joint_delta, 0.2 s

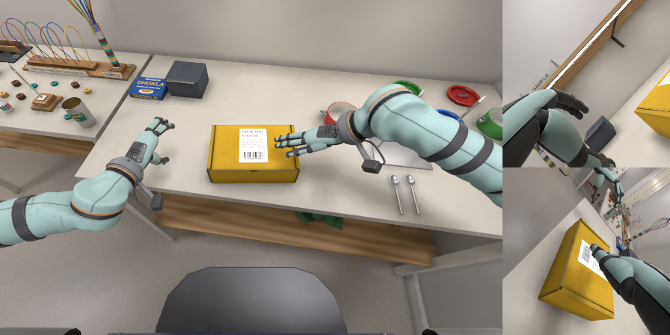R joints 43 58 -37 123 93 -78 12, 423 -141 119, 9 -4 -100, 35 94 0, 24, tips 47 87 62, 22 121 82, 3 128 87. L joints 29 74 -55 139 -10 -65 111, 446 201 140, 65 -16 -74, -72 18 -67, 69, tips 12 2 104, 17 -80 105, 4 -80 105. Torso joints 260. Base. Head 0 52. Camera 122 1 552, 53 0 -85, 0 -100 0

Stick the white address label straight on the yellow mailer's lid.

R436586566505577531406501t500500500i500501499m500502498 L501500500499501500500499t500499500i500501500m500500500 B500500500
